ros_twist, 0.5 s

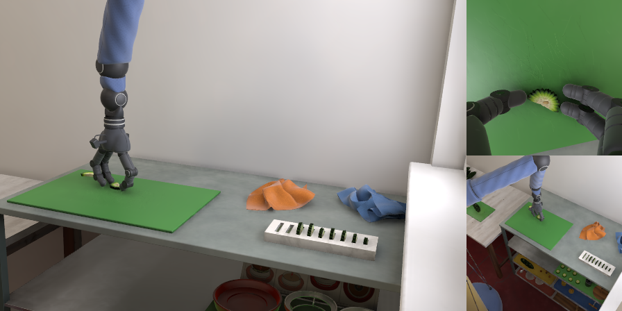R 327 -788 16, 0 1 -100, 94 34 0, 54, tips 0 -39 163, 15 37 165, -15 37 165. Base. Camera -1106 -301 515, 82 -51 -26, -52 -85 5

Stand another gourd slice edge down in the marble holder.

twist: {linear: {x: 0.001, y: -0.001, z: -0.009}, angular: {x: -0.01, y: -0.02, z: 0.02}}
gripper: {position: 0.043}
thumb: {thumb_x: 0.000, thumb_y: 0.014, thumb_z: -0.005}
index: {index_x: 0.000, index_y: -0.008, index_z: -0.004}
middle: {middle_x: 0.000, middle_y: -0.009, middle_z: -0.004}
cmd_vel: {linear: {x: 0.000, y: 0.000}, angular: {z: 0.000}}
